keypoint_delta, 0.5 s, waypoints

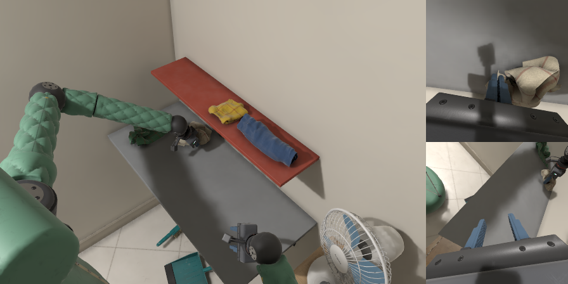R 70 1006 523, -36 76 54, 2 -58 82, 49. L -81 1146 1085, 34 88 33, -62 -5 78, 2. Base. Camera 1164, 0 72 69, 100 0 0

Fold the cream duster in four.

R509506502471481509490488501 L479450451502506484493506489 B500500500
